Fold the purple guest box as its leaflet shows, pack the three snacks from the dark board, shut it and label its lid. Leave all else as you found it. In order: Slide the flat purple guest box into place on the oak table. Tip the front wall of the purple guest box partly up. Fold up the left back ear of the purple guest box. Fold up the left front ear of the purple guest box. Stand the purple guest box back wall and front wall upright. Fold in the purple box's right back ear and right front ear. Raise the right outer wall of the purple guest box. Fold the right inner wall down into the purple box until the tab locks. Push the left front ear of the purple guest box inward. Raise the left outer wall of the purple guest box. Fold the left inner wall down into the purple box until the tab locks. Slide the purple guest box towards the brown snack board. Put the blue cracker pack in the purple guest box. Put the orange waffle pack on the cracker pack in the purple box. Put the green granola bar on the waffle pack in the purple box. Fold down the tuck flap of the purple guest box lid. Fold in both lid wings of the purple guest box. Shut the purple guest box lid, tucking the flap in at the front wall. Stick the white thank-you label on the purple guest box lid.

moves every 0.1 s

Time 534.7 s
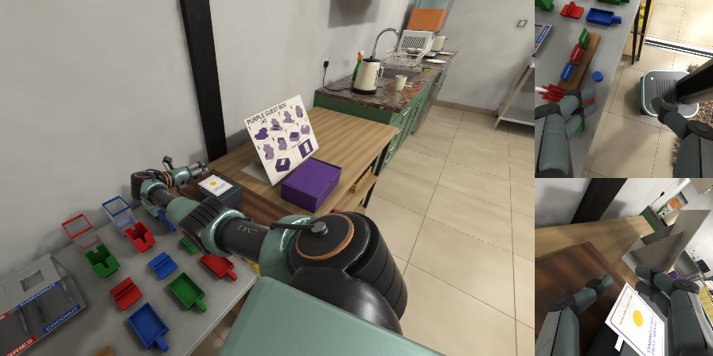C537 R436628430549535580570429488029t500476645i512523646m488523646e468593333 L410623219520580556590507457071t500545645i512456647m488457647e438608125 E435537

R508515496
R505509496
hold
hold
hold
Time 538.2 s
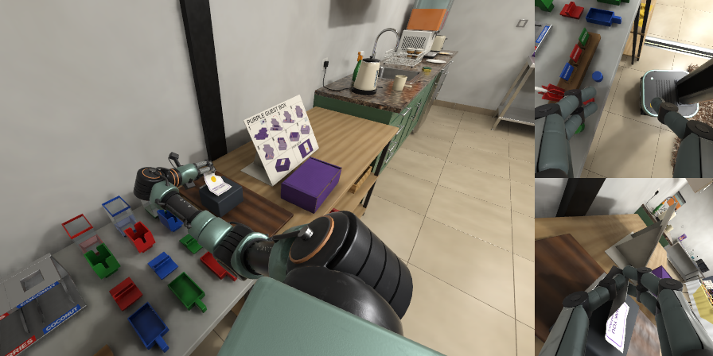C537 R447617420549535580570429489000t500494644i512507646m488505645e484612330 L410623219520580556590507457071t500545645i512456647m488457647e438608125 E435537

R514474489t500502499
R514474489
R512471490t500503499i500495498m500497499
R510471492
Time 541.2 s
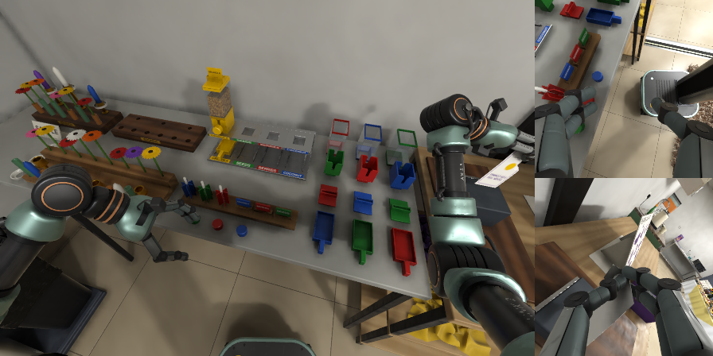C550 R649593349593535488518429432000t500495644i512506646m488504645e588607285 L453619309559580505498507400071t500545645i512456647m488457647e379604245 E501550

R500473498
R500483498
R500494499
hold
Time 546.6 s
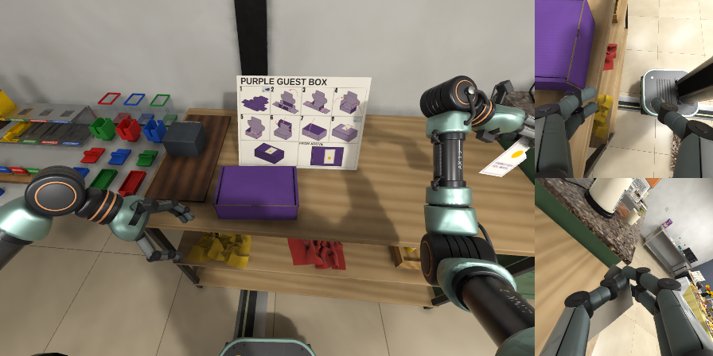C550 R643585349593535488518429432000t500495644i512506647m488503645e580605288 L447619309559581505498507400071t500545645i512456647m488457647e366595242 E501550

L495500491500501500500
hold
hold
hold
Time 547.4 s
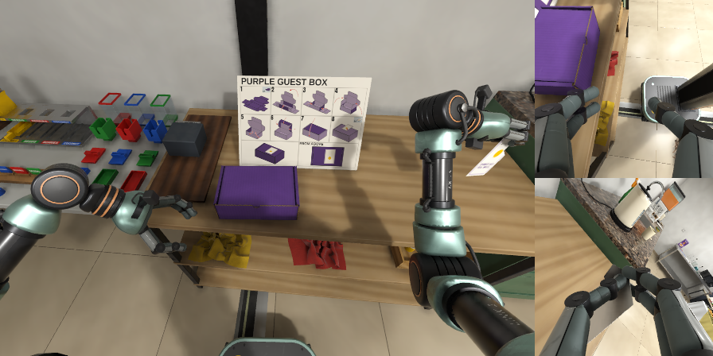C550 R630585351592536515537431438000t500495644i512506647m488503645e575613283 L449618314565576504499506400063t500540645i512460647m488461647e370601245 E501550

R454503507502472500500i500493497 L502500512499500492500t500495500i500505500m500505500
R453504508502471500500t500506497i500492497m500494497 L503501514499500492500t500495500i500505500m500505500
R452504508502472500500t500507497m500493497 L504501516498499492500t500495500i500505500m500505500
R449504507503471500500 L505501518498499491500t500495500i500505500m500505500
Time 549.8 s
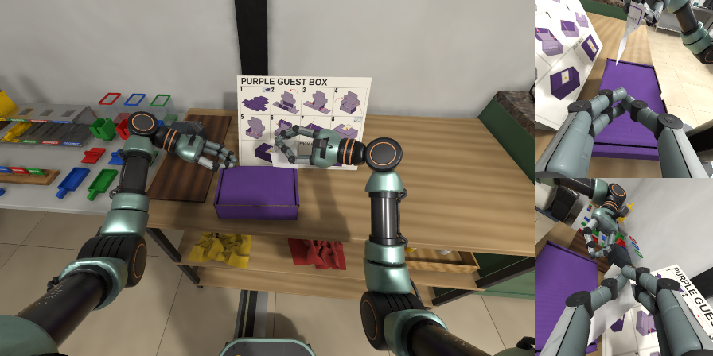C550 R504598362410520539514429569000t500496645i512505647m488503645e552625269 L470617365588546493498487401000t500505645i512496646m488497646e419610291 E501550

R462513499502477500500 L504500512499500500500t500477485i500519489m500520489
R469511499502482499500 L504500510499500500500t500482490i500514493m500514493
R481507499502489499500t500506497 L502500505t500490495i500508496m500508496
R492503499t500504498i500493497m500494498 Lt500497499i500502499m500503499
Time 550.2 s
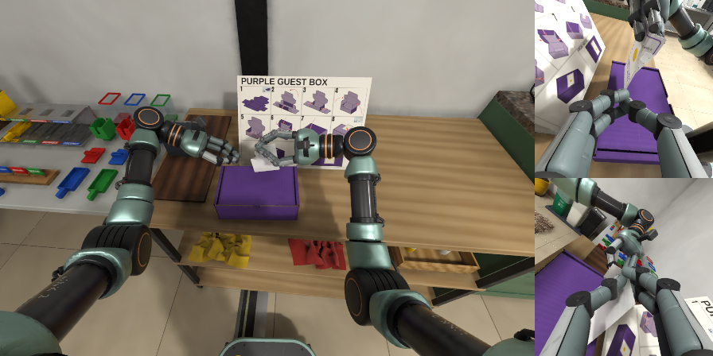C550 R494601362404520519499427569000t500496645i512505647m488503645e545620277 L472616368588546492498486401000t500503643i512498645m488499645e421607294 E501550

Lt500502501i500498501m500499501
Lm500499500
Rt500505498i500494497 L499501500i500499500
hold
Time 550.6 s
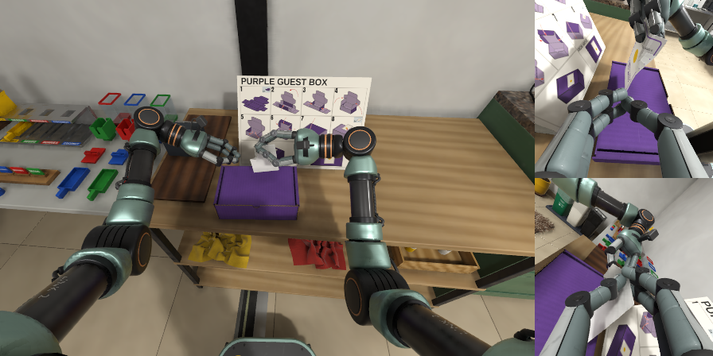C550 R493601362404520519498427568000t500495645i512505647m488503646e545620277 L472616368588546492498486401000t500505644i512496646m488497646e421607295 E501550

R497501499
R497502499
R497502499
hold
hold
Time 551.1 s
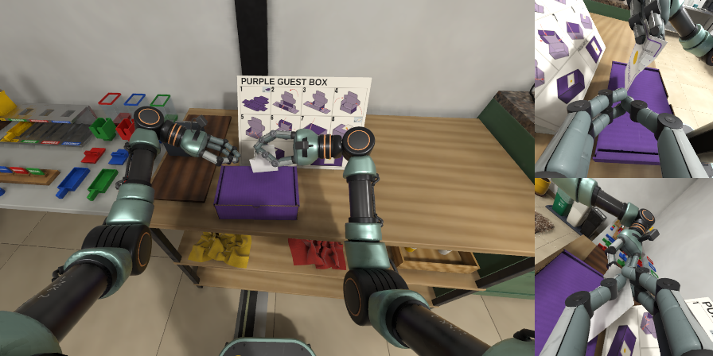C550 R493602362404520519498427568000t500495645i512505647m488503646e544620277 L472616368588546492498486401000t500505644i512496646m488497646e421607295 E501550

R499504496509499501500 Li500501500
R499507493519499501500
R499509492523500501500
R499508492523500502500
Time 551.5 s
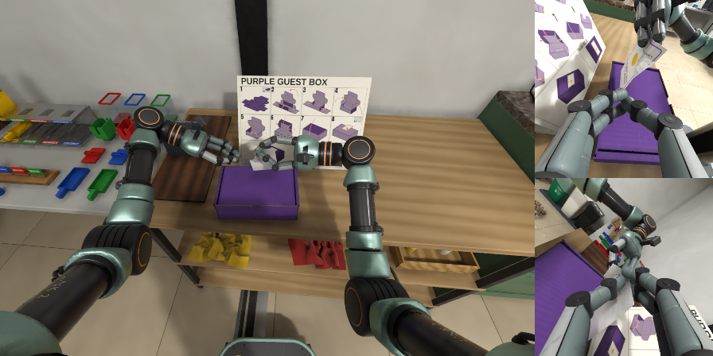C550 R493604360403514522499414550000t500495645i512505647m488503646e544623273 L472616368588546492498486401000t500505644i512496646m488497646e421607295 E501550

R499509493523500502500
R499508494521500502500
R498505496513500501500
Lm500501500
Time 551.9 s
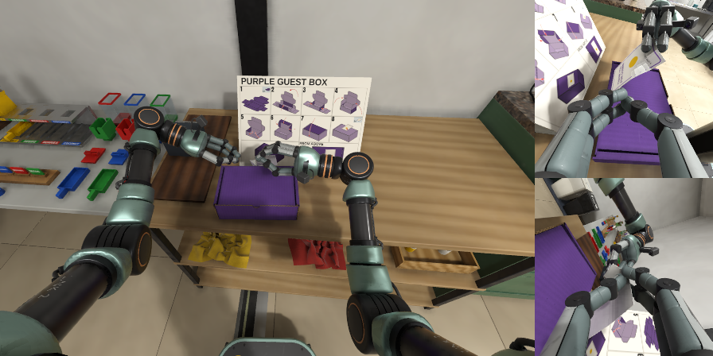C550 R493606358403505525502403524000t500495645i512505647m488503646e545625267 L472616368588546492498486401000t500505644i512496646m488497646e421607295 E501550

hold
hold
R497504495500499501500
R497508492500498502500
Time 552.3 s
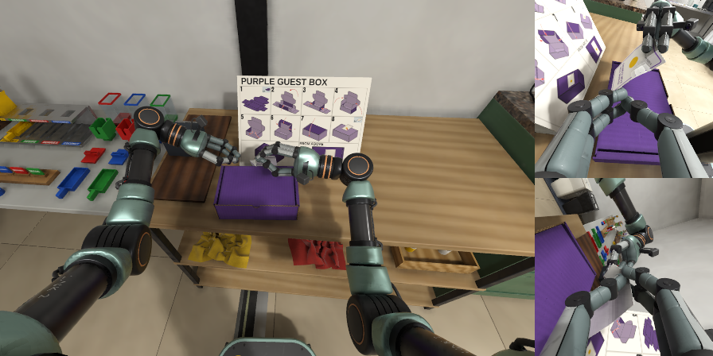C550 R493607358403504524502403524000t500495645i512505647m488503646e545626267 L472616368588546492498486401000t500505644i512496646m488497646e421607295 E501550

R498511491497498501500
R499512491494499500500
R498513489490500499500
R498514487486501498500
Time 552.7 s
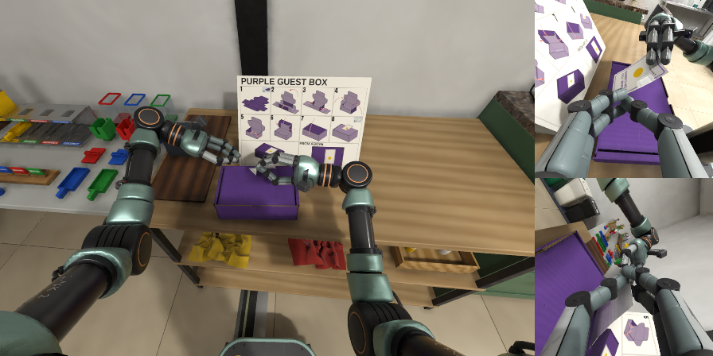C550 R493612354403505522502405532000t500495645i512505647m488503646e545627263 L472616368588546492498486401000t500505644i512496646m488497646e421607295 E501550

R498513488483501498500
R498514490482501498500
R498515493483502497500
R498514495485502496500
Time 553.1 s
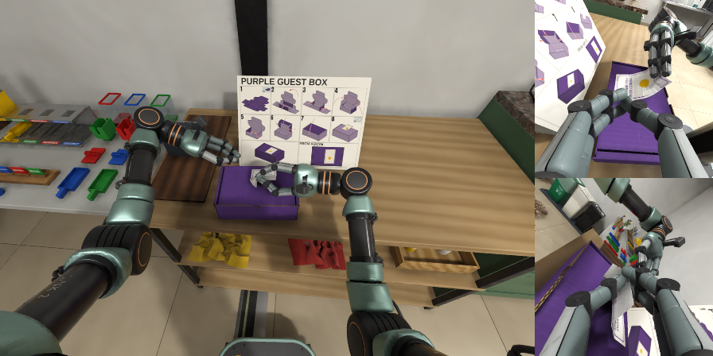C550 R493617350403513522501415553000t500495645i512505647m488503646e544628259 L472616368588546492498486401000t500505644i512496646m488497646e421607295 E501550

R498508497491501498500
R498503498497500499500
L499501499
hold
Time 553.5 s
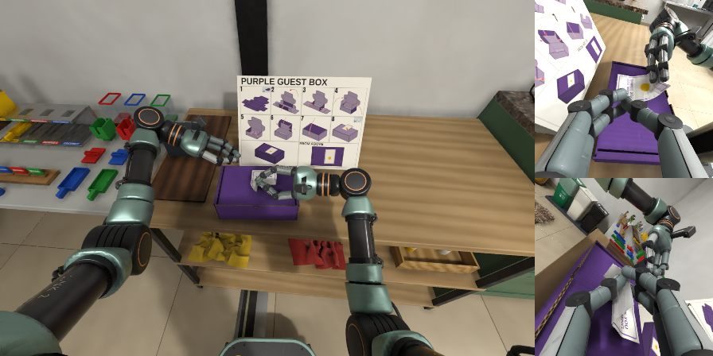C550 R493620349404518522499422563000t500495645i512505647m488503646e543628259 L472616368588546492498486401000t500505644i512496646m488497646e421607295 E501550

L501502499
L511505497
L523508495
L528509495
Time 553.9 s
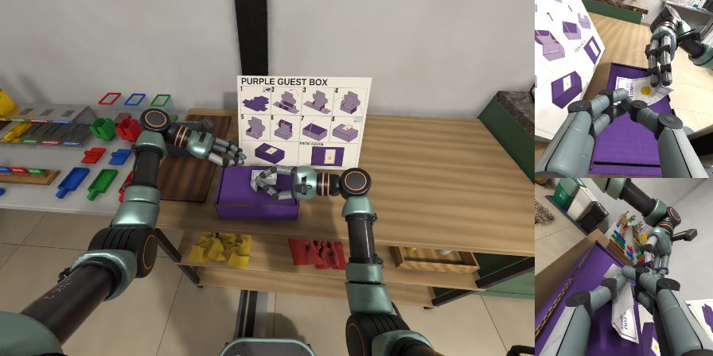C550 R493620349404518522499422563000t500495645i512505647m488503646e544628259 L478618368589546492498486401000t500505644i512496646m488497646e425608294 E501550

L528510495
L525513494
L520515493
L512515494
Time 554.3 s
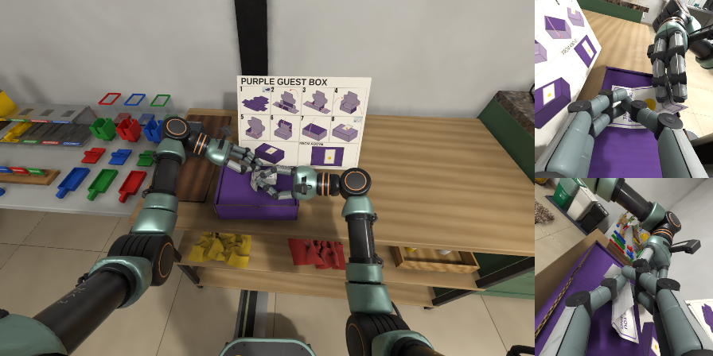C550 R493620349404518522499422562000t500495645i512505647m488503646e543628259 L488622366588546492498486401000t500505644i512496646m488497646e432612291 E501550

L504513496
L499513497
L499511498
L499508498m500501500
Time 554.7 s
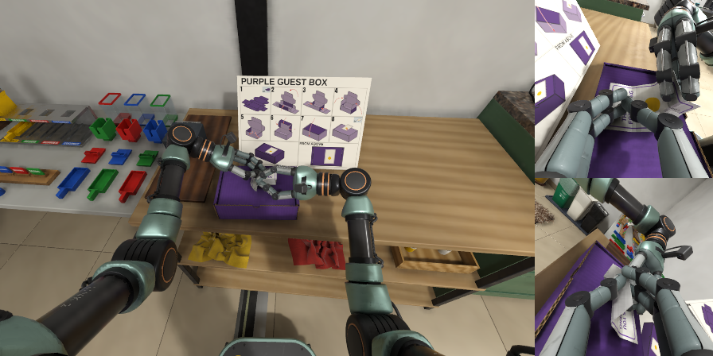C550 R493620349404518522499422562000t500495645i512505647m488503646e543628259 L491627365589546492498487401000t500505644i512496646m488497646e433613290 E501550

L498508498
hold
hold
Rt500503499i500497499m500497498 L498509498
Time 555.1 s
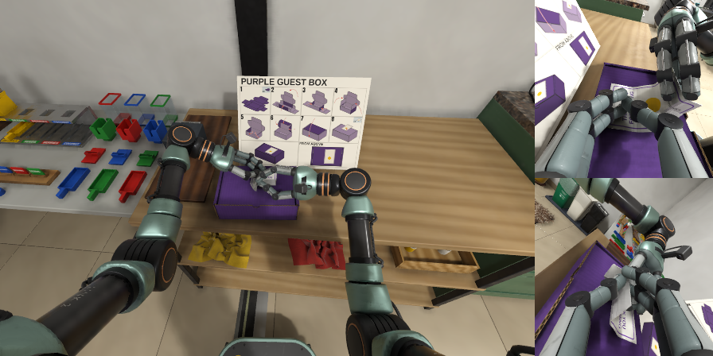C550 R493620349404518522499422562000t500495645i512505647m488503646e543628260 L491627365589545493498487401000t500505644i512496646m488498645e433613290 E501550

Rt500499500i500501500m500500501 L498511498
Rt500498500i500502500m500502500 L498512498m500499501
R498500500t500497500i500503500m500503500 L498513498i500501500m500499501
Rt500496500i500504500m500504499
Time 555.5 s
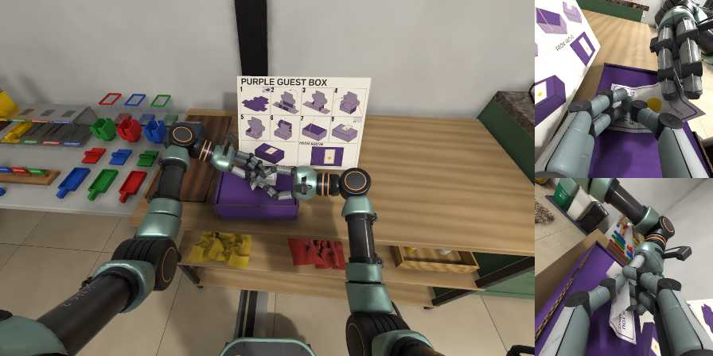C550 R493620350404518522499422562000t500493645i512507647m488505646e543628260 L491627365589545493498488401000t500505645i512496646m488499645e433613291 E501550

Rt500491500i500508500m500509500
Rt500485501i500512500m500513501 Lm500498501
Rt500484501 Lt500500499
Rt500487501i500506500
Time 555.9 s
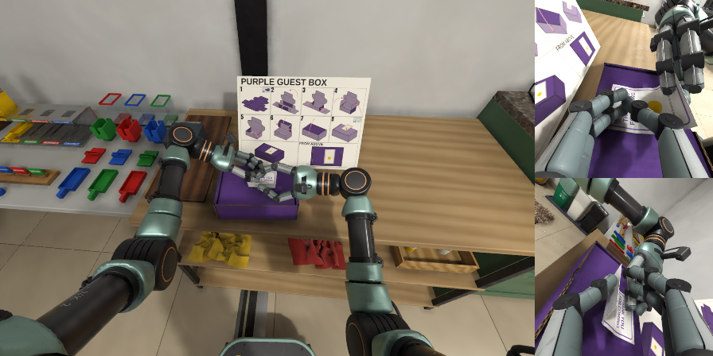C550 R493620350404518522499422562014t500483645i512515647m488514646e543628260 L491627365589545493498488401000t500506645i512497646m488499644e433613291 E501550

Rt500492500 Lm500497502
hold
Rt500499500m500501500
Rt500501500
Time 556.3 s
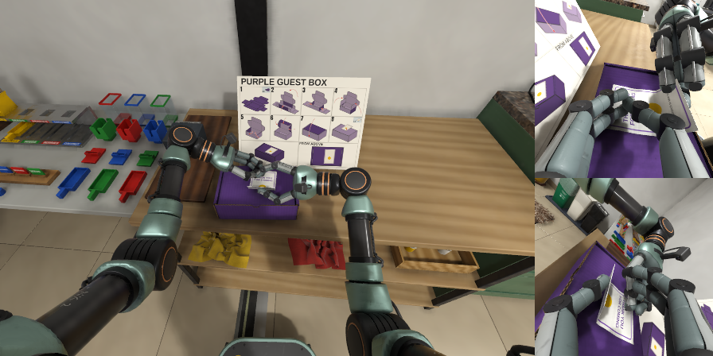C550 R493620350404518522499422562029t500473645i512519647m488519647e543628260 L491627365589545493498488401000t500506644i512497646m488499644e433613291 E501550

Rt500502500
R497502501t500503500
Rt500504500
Lm500496502
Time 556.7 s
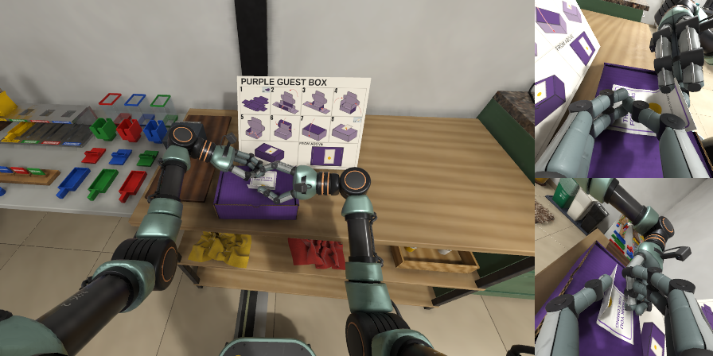C550 R493620350404518522499422562025t500476645i512519647m488519647e543628261 L491627365589545493498488401000t500506644i512497646m488499644e433613291 E501550

Rt500503501 Lt500500499
Lt500500499
Lt500501500
hold
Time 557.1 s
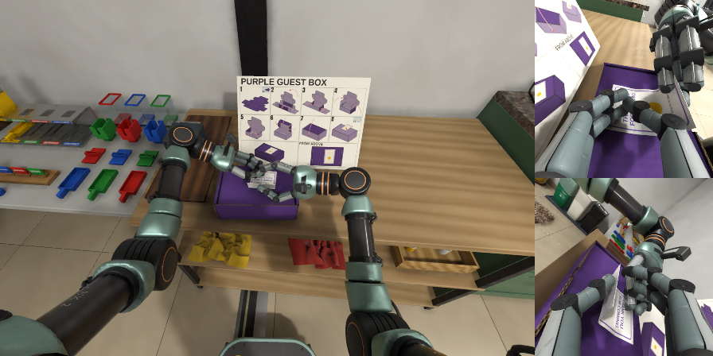C550 R493620350404518522499422562022t500480646i512519647m488519647e543628261 L491627365589545493498488401000t500507643i512497646m488499643e433613291 E501550

hold
R497502496 L497512498
R497503492
R497503491
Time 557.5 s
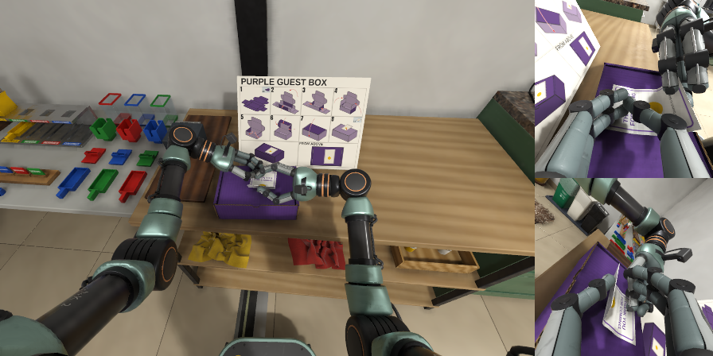C550 R493620348404518522499422562022t500480646i512519647m488519647e543629259 L491627365589545493498488401000t500507644i512497646m488499643e433613291 E501550

R498503492 L497513498
R498502495
R498501497
Lm500495503
